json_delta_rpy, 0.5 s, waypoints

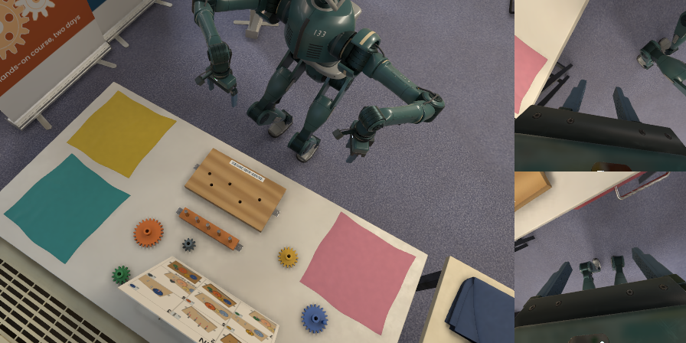R 501 -81 934, 0 3 -100, 1 -100 -3, 110. L 381 427 955, 1 0 -100, -81 -58 -1, 50. Base. Camera 1054 511 1955, -35 -25 -90, -66 74 6

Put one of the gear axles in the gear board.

{"right": {"position": {"x": -0.1, "y": -0.9, "z": 2.5}, "rotation": {"roll": -1.5, "pitch": 0.0, "yaw": -1.0}}, "left": {"position": {"x": 0.1, "y": -0.2, "z": 0.3}}, "base": {"forward": 2.2, "left": 1.0, "turn_left": 0.1}}
